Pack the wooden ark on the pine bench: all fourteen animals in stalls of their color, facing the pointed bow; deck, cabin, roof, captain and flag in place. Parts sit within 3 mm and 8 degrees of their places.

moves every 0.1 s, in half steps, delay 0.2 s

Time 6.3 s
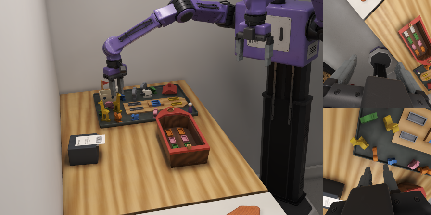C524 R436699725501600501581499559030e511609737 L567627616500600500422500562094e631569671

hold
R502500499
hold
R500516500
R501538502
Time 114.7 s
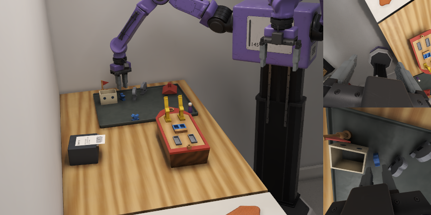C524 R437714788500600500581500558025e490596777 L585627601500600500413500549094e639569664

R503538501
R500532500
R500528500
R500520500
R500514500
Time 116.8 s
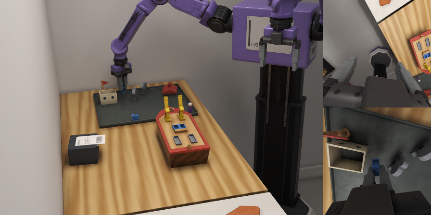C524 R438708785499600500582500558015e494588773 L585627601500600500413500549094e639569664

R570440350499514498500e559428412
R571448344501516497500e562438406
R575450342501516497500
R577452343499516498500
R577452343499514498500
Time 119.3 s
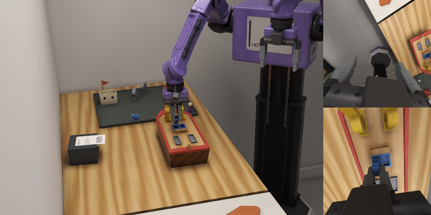C524 R502701662500600500598500519015e540585706 L585627600500600500413500549094e639569664

R500510500
R500516500
R501520502
R500516500
R500512500
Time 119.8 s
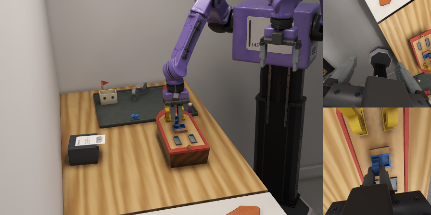C524 R502702662500600500598500518015e539586705 L585627601500600500413500549094e639569664

R500510500
R500508500
hold
hold
hold
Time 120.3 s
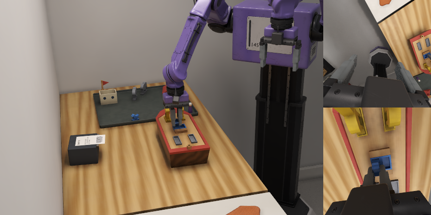C524 R502705662500600500598500518015e539587705 L585627601500600500413500549094e639569664

R500504500
R500508500
R500510500
R500510500
R501508502
hold
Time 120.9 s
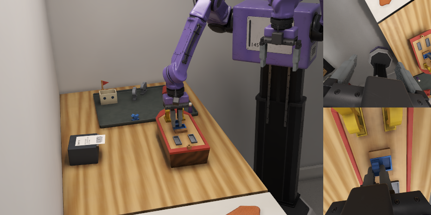C524 R502706662500600500598500518015e538588704 L585627601500600500413500549094e639569664

hold
hold
R500502500500500500512
hold
hold
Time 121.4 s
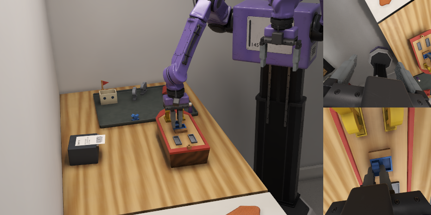C524 R502707662500600500598500519015e538589704 L585627601500600500413500549094e639569664

hold
R501484502
R503454501
R491420512500498500500
R476390533500494500500
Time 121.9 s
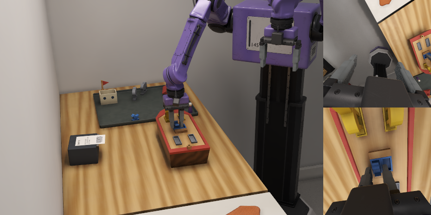C524 R502705662500600500598500518027e539587705 L585627601500600500413500549094e639569664

R456378562502488499523
R442374582502484499500
R428394600502482499500
R418426616502478499500
R411466627502476499500
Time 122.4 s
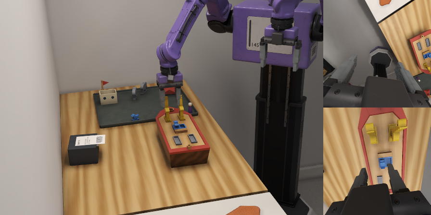C524 R493682674499600500597501526050e539572718 L585627601500600500413500549094e639569664

R407498632502474499500
R409532628500476500500
R416568619500478500500
R422596611500480500500
R428612605503480501500
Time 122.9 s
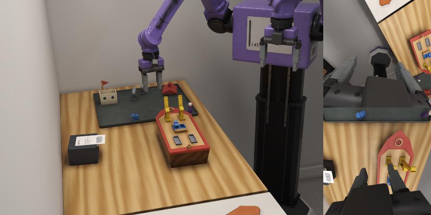C524 R475681699500600499591500542050e526568731 L585627601500600500413500549094e639569664

R428618600501480502500
R431622598501480502500
R436622591501482502500
R446616577501486502500
R462592556499490503500
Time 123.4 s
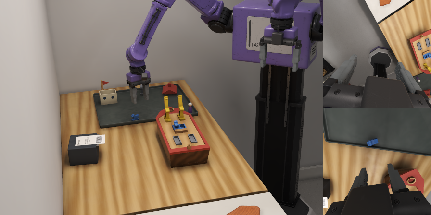C524 R460705719501600500584499554050e505581737 L585627601500600500413500549094e639569664

R478556532
hold
hold
hold
hold
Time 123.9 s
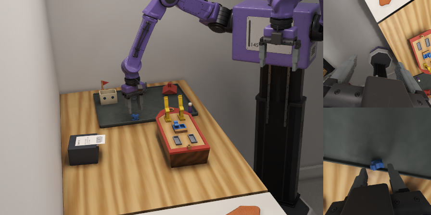C524 R455717726500600500581500558050e497590740 L585627601500600500413500549094e639569664

R500514500
R497526499502500499500
R500536500
R500536500e484528500
R500528500e487522506
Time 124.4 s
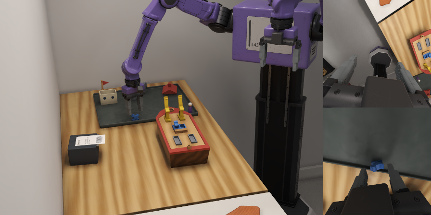C524 R455720726500600501581500558050e496593739 L585627601500600500413500549094e639569664

R500518500e490514506
Re497506502
hold
hold
R500500500500500500467
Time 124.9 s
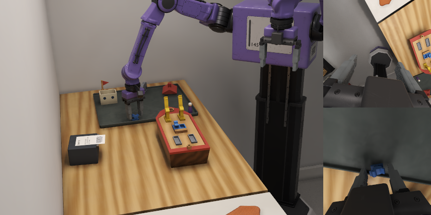C524 R455724726500600501581500558050e494596740 L585627601500600500413500549094e639569664

hold
hold
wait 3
R502468499500496500500
R506436494500486500500
R516408481500460500500
